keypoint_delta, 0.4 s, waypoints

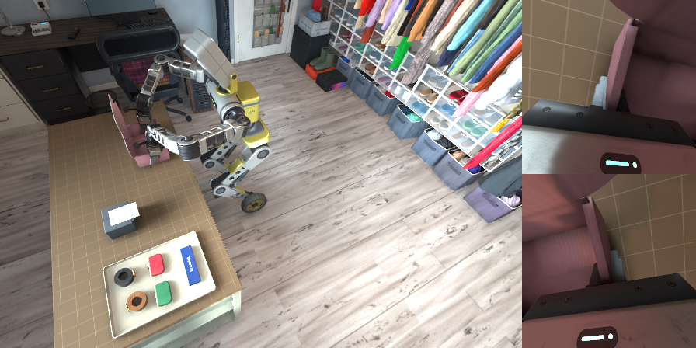R -624 1081 1099, -30 94 -15, -45 0 89, 9. L -513 1084 880, -29 94 -14, -45 -1 89, 10. Base. Camera 1104, 5 80 60, 100 -6 0

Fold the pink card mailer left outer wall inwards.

R499501499498500504502500496 L499501499502500496498500504 B500500500
